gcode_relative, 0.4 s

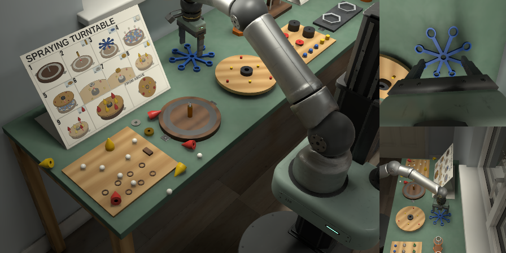R -135 -651 58, 0 0 -100, -16 -99 0, 92. Camera 882 282 978, -53 -49 -69, -68 73 1

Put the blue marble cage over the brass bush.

G91 G1 X-5.8 Y-0.9 Z-38.0 A0.1 B0.0 C-1.6 S92.4
